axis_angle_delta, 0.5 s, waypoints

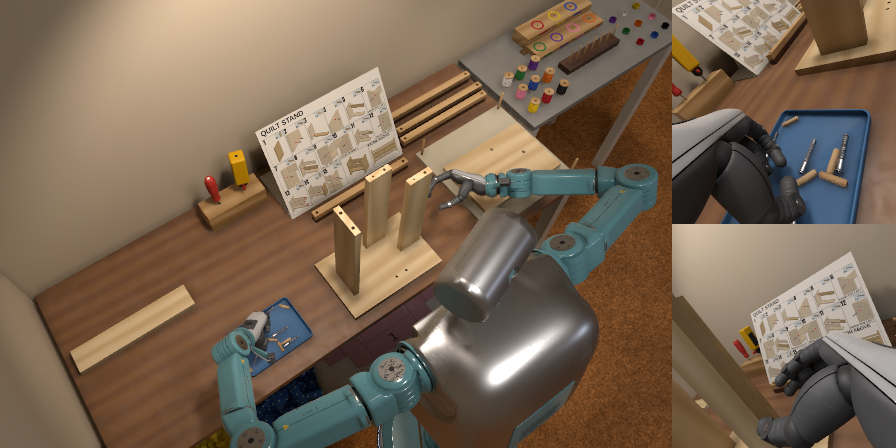R 438 -192 1009, 1 96 -27, 100 0 1, 38, tips 15 20 124, 21 73 125, 4 73 126. L 431 372 851, -11 -14 -99, -78 63 0, 6, tips 18 -32 106, 18 -62 108, 7 -44 74. Base. Camera -157 521 2397, 43 -28 -86, -57 -82 -2

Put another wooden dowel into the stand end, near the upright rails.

right position: 0.0 0.0 -0.1; rotation: 0.44 0.59 -0.68 0.7; gripper: 3.8; thumb: -0.1 0.0 0.0; index: 0.0 0.0 0.0; middle: 0.0 -0.1 0.0
left position: 0.0 -0.3 -3.0; rotation: 0.29 0.28 -0.91 1.8; thumb: 0.0 0.0 0.0; index: 0.0 0.0 -0.1; middle: -0.1 0.0 0.0
base: 0.0 0.0 0.0
